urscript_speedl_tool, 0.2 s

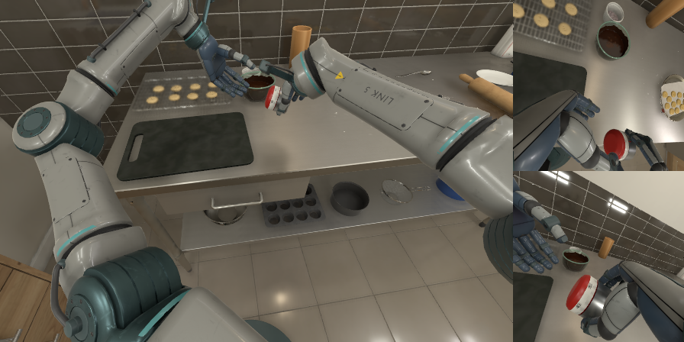R 74 302 524, -24 92 30, 29 -23 93, 54, tips 15 11 123, 22 80 123, 3 80 123, -12 72 120, -28 73 108. L -26 256 567, 88 38 -29, 20 -84 -50, 76, tips 15 -2 122, 21 -93 122, 4 -93 123, -12 -93 119, -28 -93 103. Camera 475, 0 75 66, 100 0 0

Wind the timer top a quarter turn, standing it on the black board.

speedl(in_tool([0.113, -0.013, -0.010, -0.06, 0.14, 0.25]), a=5) # right
rq_move(147) # right
set_thumb([0.000, 0.000, 0.000]) # right
set_index([0.000, 0.000, 0.000]) # right
set_middle([0.000, 0.000, 0.000]) # right
set_ring([0.000, 0.000, 0.000]) # right
set_little([0.000, 0.000, 0.000]) # right
speedl(in_tool([0.000, 0.000, 0.000, 0.00, 0.00, 0.00]), a=5) # left
rq_move(47) # left
set_thumb([0.000, 0.000, 0.000]) # left
set_index([0.000, 0.000, 0.000]) # left
set_middle([0.000, 0.000, 0.000]) # left
set_ring([0.000, 0.000, 0.000]) # left
set_little([0.000, 0.000, 0.000]) # left
